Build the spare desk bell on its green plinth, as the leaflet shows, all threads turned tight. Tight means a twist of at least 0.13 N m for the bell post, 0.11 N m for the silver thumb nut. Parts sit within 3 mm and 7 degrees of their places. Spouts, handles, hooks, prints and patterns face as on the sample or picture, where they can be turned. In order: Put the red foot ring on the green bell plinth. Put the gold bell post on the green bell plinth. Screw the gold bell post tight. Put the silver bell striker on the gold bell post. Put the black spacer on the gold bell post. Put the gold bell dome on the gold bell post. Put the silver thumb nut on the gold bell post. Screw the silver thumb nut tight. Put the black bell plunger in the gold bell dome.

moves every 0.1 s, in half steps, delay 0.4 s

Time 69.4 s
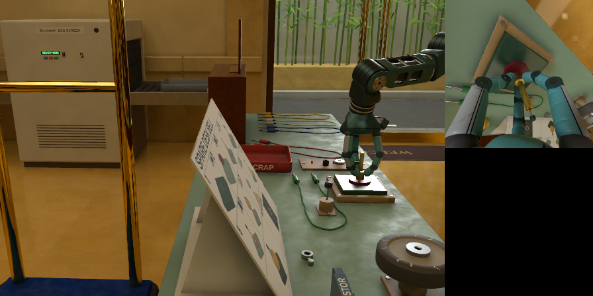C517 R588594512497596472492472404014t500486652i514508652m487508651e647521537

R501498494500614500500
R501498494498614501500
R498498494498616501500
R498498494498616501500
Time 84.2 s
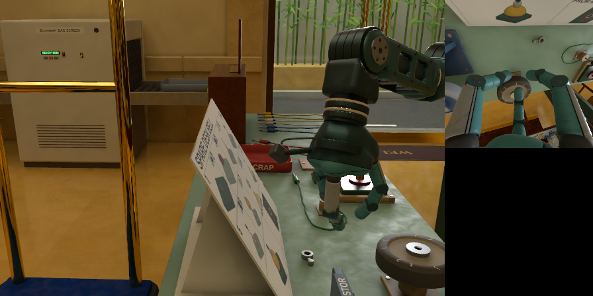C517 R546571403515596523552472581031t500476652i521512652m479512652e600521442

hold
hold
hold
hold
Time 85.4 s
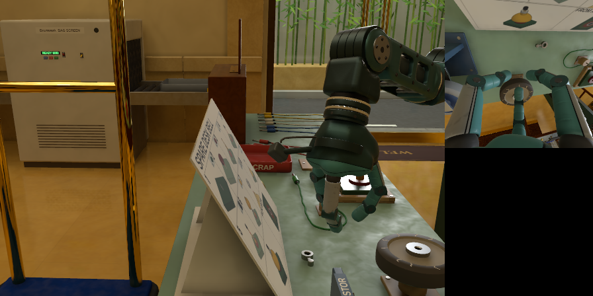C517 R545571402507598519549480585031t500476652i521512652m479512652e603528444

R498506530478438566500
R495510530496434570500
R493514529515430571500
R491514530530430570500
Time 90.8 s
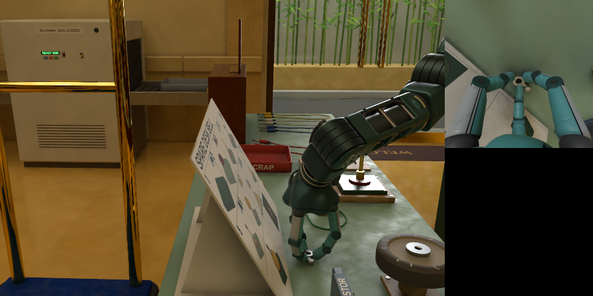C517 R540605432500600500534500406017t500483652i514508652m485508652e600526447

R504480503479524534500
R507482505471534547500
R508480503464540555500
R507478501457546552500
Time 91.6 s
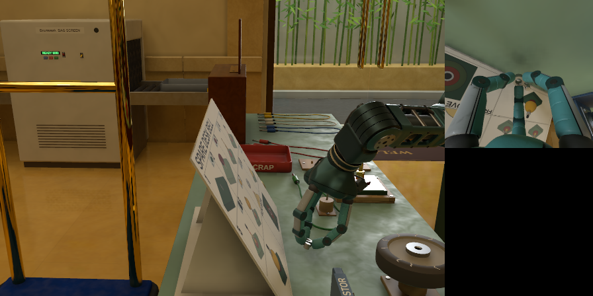C517 R540597433459589481508483402017t500483652i514508652m485508652e619543458

R502476499433552506500
R503476501432550495500
R503474501431548489500
R500474500433548483500
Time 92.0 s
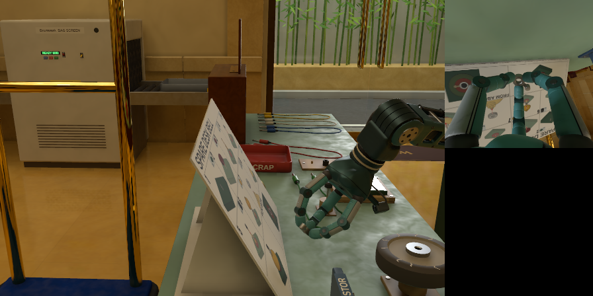C517 R540591432431566470481444420017t500483652i514508652m485508652e632549467

R500474500435546475500
R501474497437546470500
R501472497440546464500
R501472497445546456500
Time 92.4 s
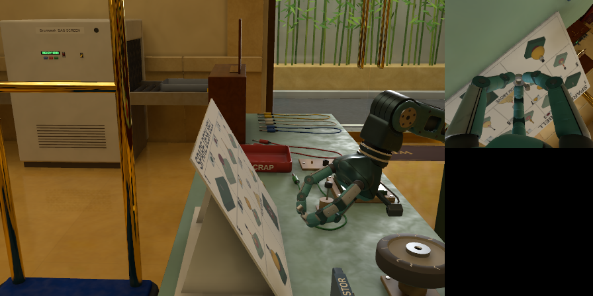C517 R540585432421553468456416469017t500483652i514508652m485508652e637550471

R500470496451548454500
R502472495460552449500
R502474495468552442500
R503476494477552440500
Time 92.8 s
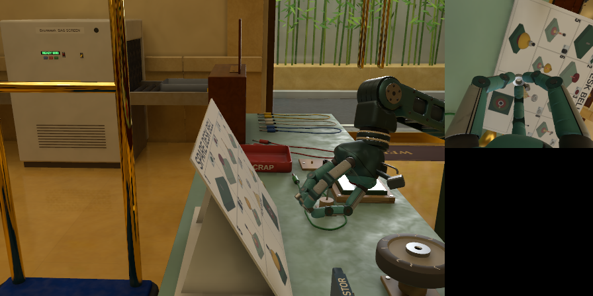C517 R540579432424558471435429526017t500483652i514508652m485508652e635550472

R505480493487552437500
R508484489500548435500
R509490486509542435500
R507494487512536442500
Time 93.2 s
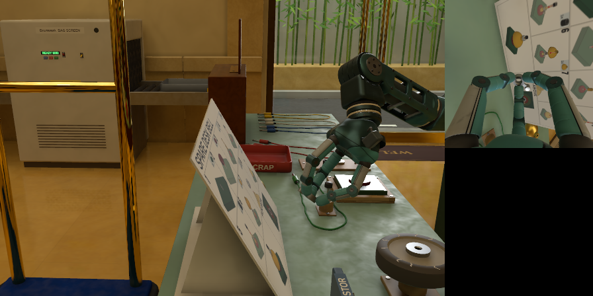C517 R541574431441578478433469568017t500483652i514508652m485508652e625547471

R507496492512530453500
R506496495507520469500
R504496498504512482500i491494495m509494495
R502498499502506490500
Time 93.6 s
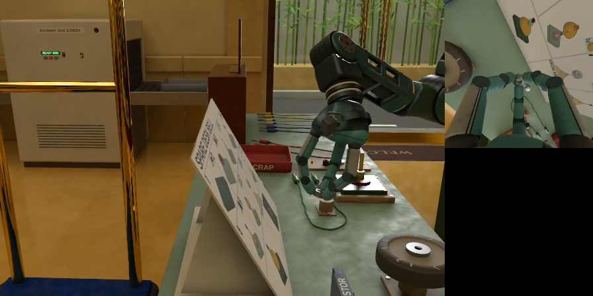C517 R544572429479598494452496588017t500483652i514508652m485508652e609539466

hold
hold
R500500500
hold
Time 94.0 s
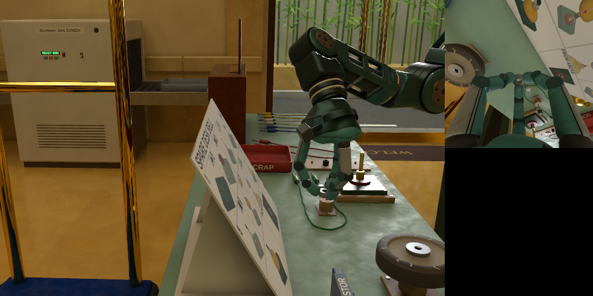C517 R545571428500600500465500594017t500483652i514508652m485508652e600532463

B494500499
B485500497
Ri491494495m509493495 B473500495
Ri491494495m509493495 B463500493
Ri491494495m509493495 B454500491
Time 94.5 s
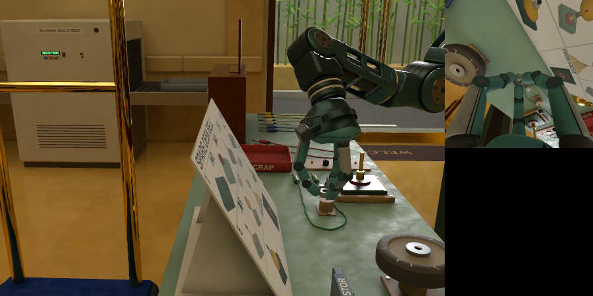C517 R545571428501600500465500594017t500483652i514508652m485508652e599532462

Ri491494495m509493495 B447501490
Ri491494495m509493495 B440501489
Ri491493495m509493495 B436501490
Ri491493495m509493495 B434501490
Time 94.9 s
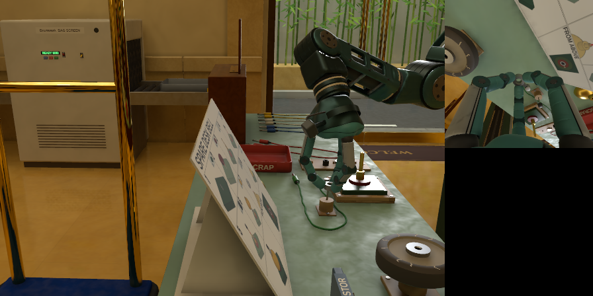C517 R551571440501600500466500594017t500483652i514508652m485508652e604532472

Ri491493495m509493495 B433501489
Ri491493495m508493495 B434501489
Ri491493495m508493495 B437501489
Ri491493495m508493495 B442500490
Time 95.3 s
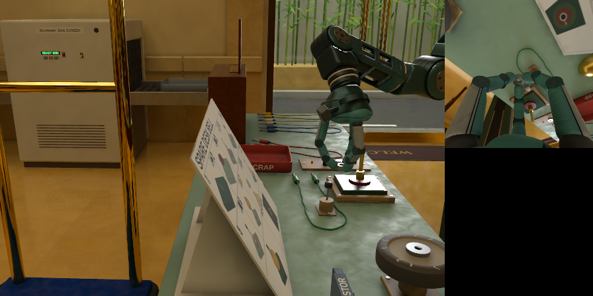C517 R565571470501600500470500595017t500483652i514508652m485508652e621532501

Ri491493495m508493495 B449500492
Ri491493495m508493496 B458500492
Ri491493495m508493496 B467500493
Ri491493495m508493496 B476500495
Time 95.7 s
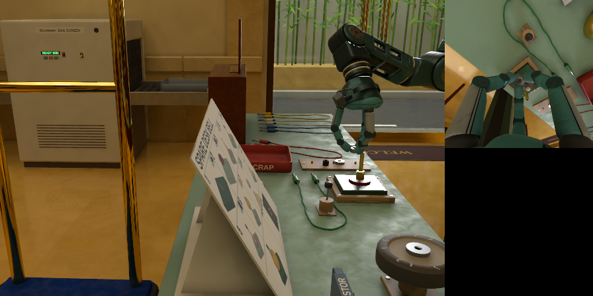C517 R578571494500600500473500596017t500483652i514508652m486508652e633532520

Ri491493495m509493495 B487500497
Ri491493495m509493495
Ri491493495m509493495
Ri491493495m509493495
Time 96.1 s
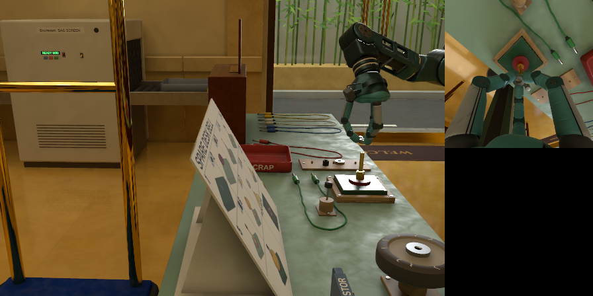C517 R588571511500600500475500597017t500483652i514508652m485508652e645532539

Ri491493495m509493495
Ri491493495m509493495
Ri491493495m508493495
Ri491493495m508493495
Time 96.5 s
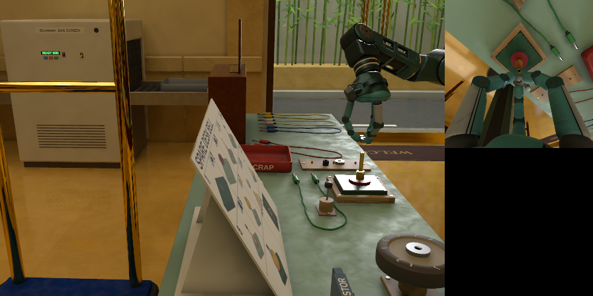C517 R588571512501600500475500597017t500483652i514508652m485508652e646532540

Ri491493495m508493495
Ri491493495m508493495
Ri491493495m508493495
R500504500i491493495m508493495
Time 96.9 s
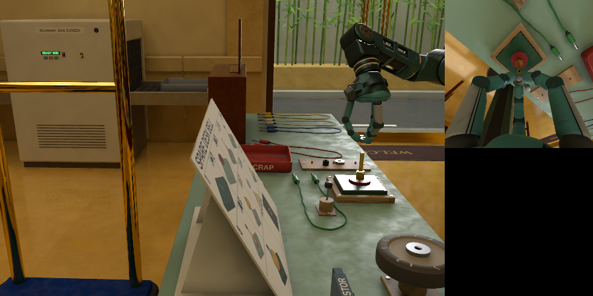C517 R589571512500600500475500597017t500483652i514508652m485508652e646532540

R499510503i491493495m508493495
R498518501500498500500i491493495m508493496
R497522499i491493495m508493496
R499520498i491493495m508493496
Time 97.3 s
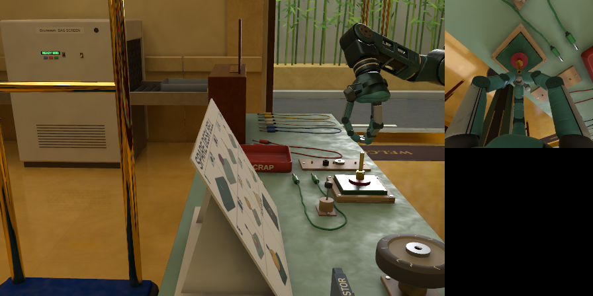C517 R588571512501600500475500597017t500483652i514508652m486508652e646532540

R500516500i491493495m508493495
R500510500i491493495m508492495
Ri491493495m508492495
Ri491493495m508493495
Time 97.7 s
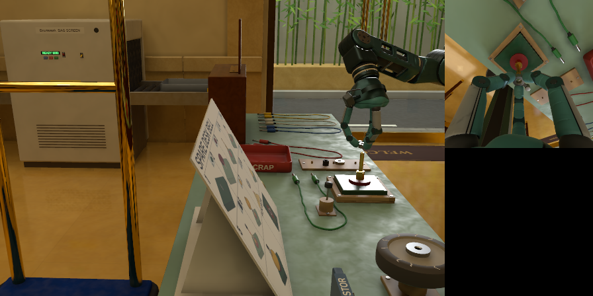C517 R588575512501600500474500597017t500483652i514508652m485508652e646532540

Ri491493495m508493495
Ri491493495m508492495
R500502500i491493495m508493495
R500504500i491493495m508493495
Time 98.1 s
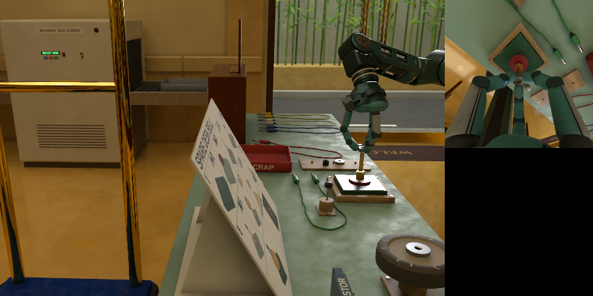C517 R588577512501600500474500597017t500483652i514508652m485508652e646532540

R502508499i491493495m508492495
R502510499i492493495m508492496
R500510500i492493495m508492496
R500510500i492493495m508492495
R500510500i492493495m508492495
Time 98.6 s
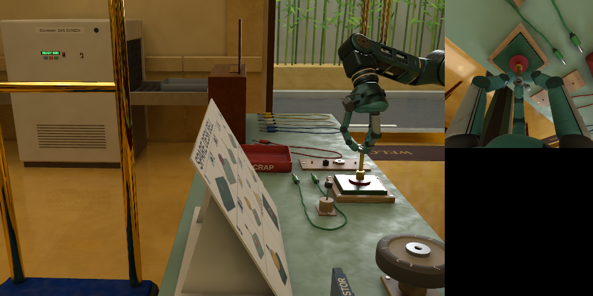C517 R588577512501600500474500597017t500483652i514508652m486508652e647532540

R500510500i492493495m508492495
R500510500i492493495m508492495
R500510500i492493495m508492495
R500510500i492493495m508492495
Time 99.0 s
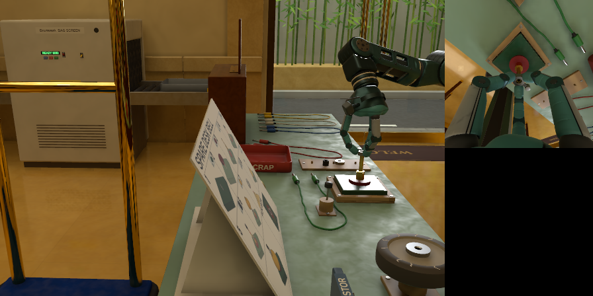C517 R588580512501600500474500597017t500483652i514508652m485508652e647533540

R500510500i492493495m508492495
R500512500i492493495m508492495
R500512500i492493495m508492495
R502510499i492493495m508492495
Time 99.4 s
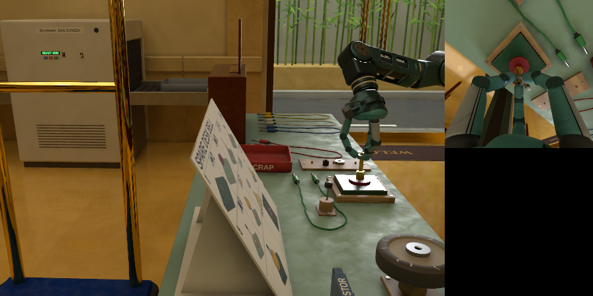C517 R588582512501600500474500597017t500483652i514508652m486508652e647533540

R500510500i492493496m508492495
R500510500i492493496m508492495
R500510500i492493496m508492495
R500510500i492492495m508492495
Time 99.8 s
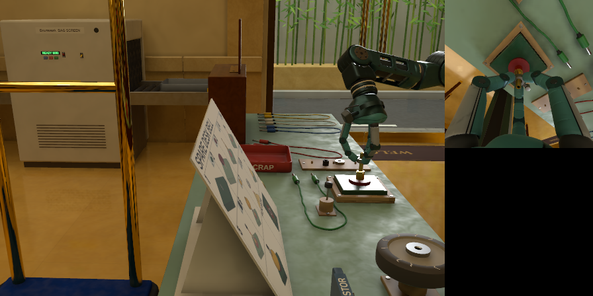C517 R588585512501600500474500597017t500483652i514508652m486508652e648533540

R501510502i492492495m508492495
R501510502i492492495m508492495
R500512500i492492495m508492495
R500510500i492492495m508492495
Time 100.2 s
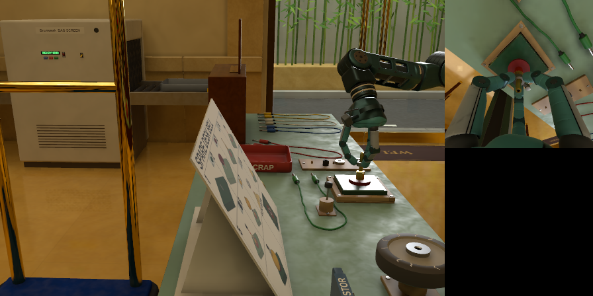C517 R588587512501600500474500597017t500483652i514508652m486508652e648533540

R500508500i492492495m508492495
R502508499i492492495m508492495
Ri492492495m508492495
Ri492492495m508492495
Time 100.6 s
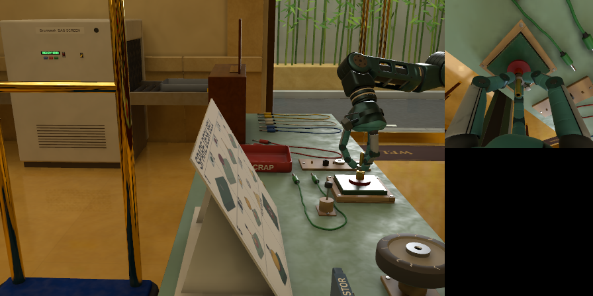C517 R588589512501600500474500597017t500483652i514508652m486508652e648533540

Ri492492495m508492495
Ri492492495m508492495
Rt500504499i496496498m504496498
R500502500t500501500i500500501m500500501
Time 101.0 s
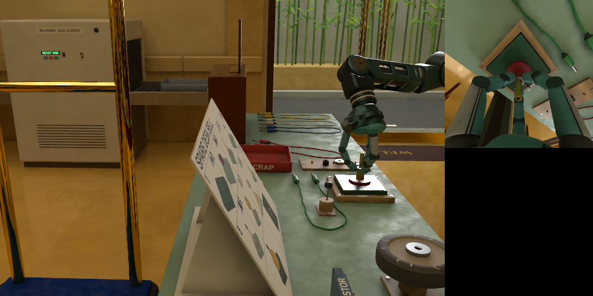C517 R588590512500600500474500597016t500483652i514508652m486508652e648533540

Rt500499500i501500500m499500500
Rt500498500i501501500m499501500
Rt500498499i502501499m498501499
Rt500497499i502501499m498501499
Rt500498500i502501500m498501500
Rt500498501i502501501m498501501
Rt500498501i502501501m498501501
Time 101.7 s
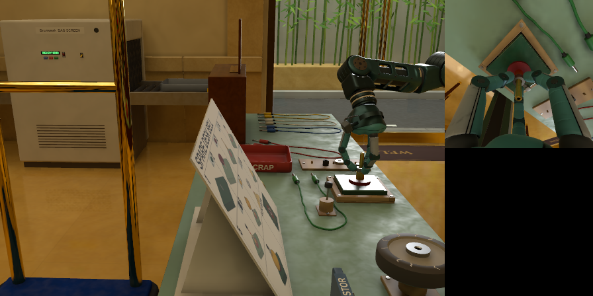C517 R588591512501600500474500597021t500481652i516509652m484509652e648533540

hold
R500492500
R500478500i501501500
R500458500
R500436500
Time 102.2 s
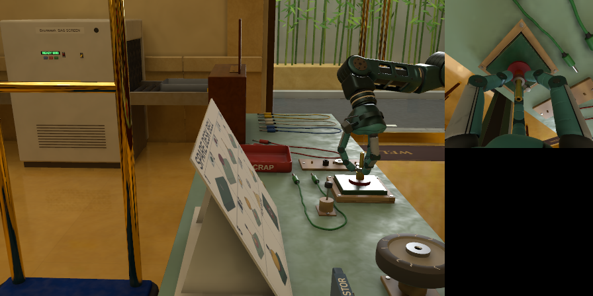C517 R588591512501600500474500597027t500478652i519511652m481511652e648533540

R496432519497510507500
R491450552493528522500
R486476584488550532500
R481496604483570536500
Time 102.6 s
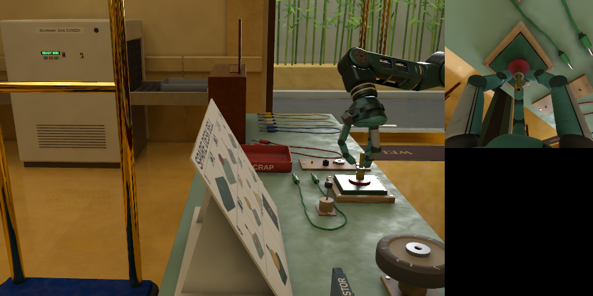C517 R588582512500600500474500597028t500477652i520511652m481511652e647533540

R479508615483586528500
R475516618483596511500
R473526610486594493500
R473540595488584479500
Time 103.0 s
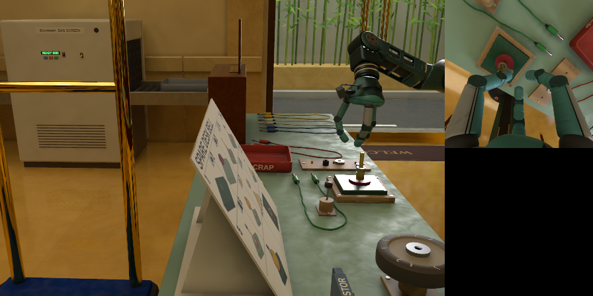C517 R584575527479598495508507599028t500477652i520511652m481511652e660542549

R477550573493568471500
R485558549496552469500
R490552528498536475500
R496538515499522484500
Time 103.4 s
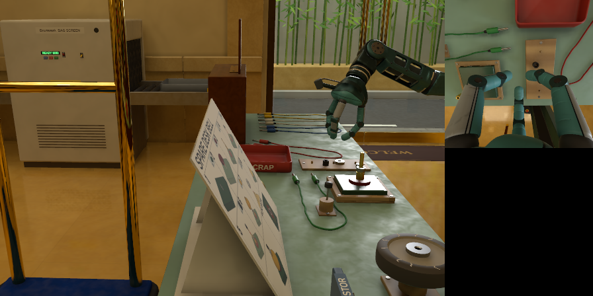C517 R579580551480598500568514572028t500477652i520511652m481511652e665544555

R499522506499512491500
hold
hold
R500500500
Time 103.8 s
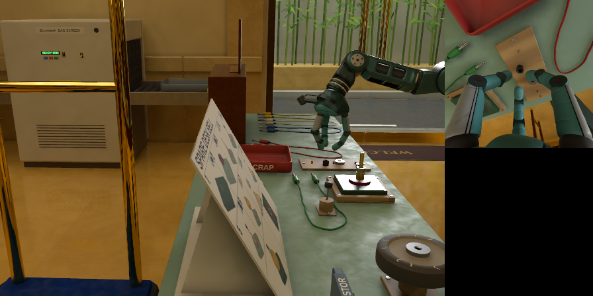C517 R577590558497600500587502550028t500477652i520511652m481511652e659541556

hold
R500508500502500499500
R499518498
R496528498
R499536498
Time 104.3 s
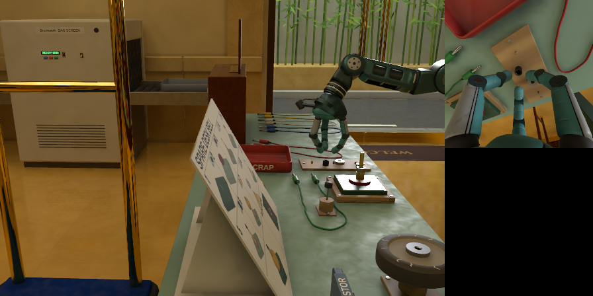C517 R577592558500600500588500547028t500477652i520511652m481511652e658540557

R500534500
R500526500
R500516500501500502500
hold
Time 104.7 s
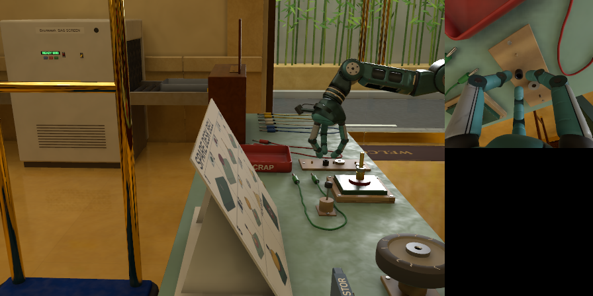C517 R577597558501600500588499547028t500477652i520511652m481511652e657540556

hold
hold
Rt500505500i496497500m504497500
hold
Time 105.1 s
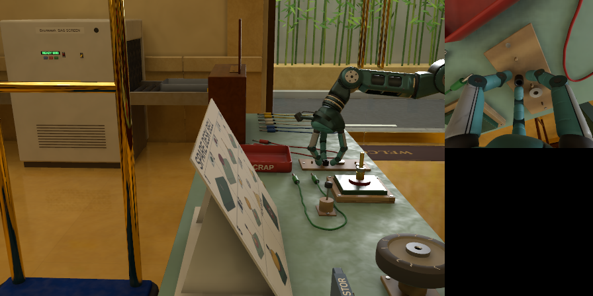C517 R577602558500600501588500547028t500477652i520511652m481511652e657540556

Rt500505500i496497500m505497500
Rt500505500i495497500m505497500
Rt500505500i495497500m505497500
Rt500505500i495497500m505497500
Rt500503498i496498497m504497497
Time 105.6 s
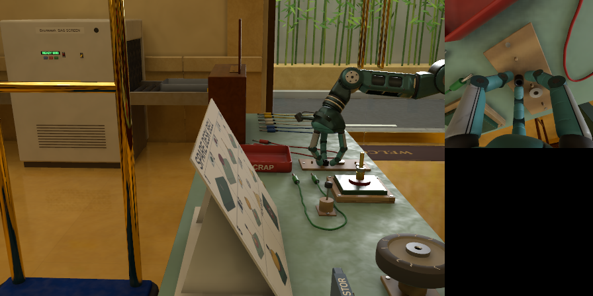C517 R577602558500600501588500547022t500481652i517510653m483510653e657540556

Rt500506496i492495494m508495494
Rt500509495i488493492m512493492
Rt500508496i489494494m511494494
hold
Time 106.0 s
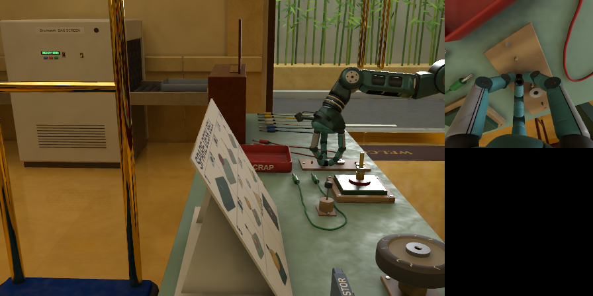C517 R577602558500600501588500547014t500485653i514508654m487508654e657540556

hold
R500486500
R501468497499498503500
R503446491502492513500
R507432478502486525500
